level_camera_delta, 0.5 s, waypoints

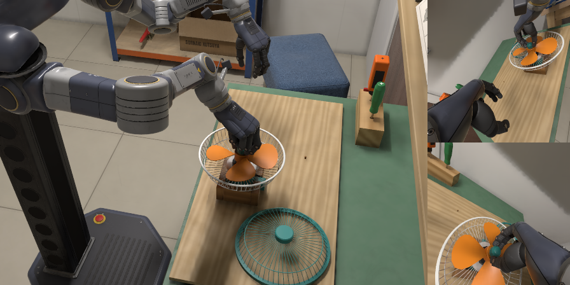R 73 881 907, 0 100 0, 90 0 -43, 19, tips 15 28 126, 24 62 126, 7 63 126, -10 40 66, -22 39 59. L 102 835 1182, 0 100 -1, -66 0 75, 48, tips 15 -15 124, 23 -78 126, 6 -78 126, -10 -40 66, -21 -40 59. Base. Camera 1052, 0 69 72, 100 0 0

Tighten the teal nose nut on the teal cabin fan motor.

R500501500500504500482t503531486i498485493m498487492r500500495l501501497 L500500500t500500500i500499500m500500500r500500500l500500500 B500500500
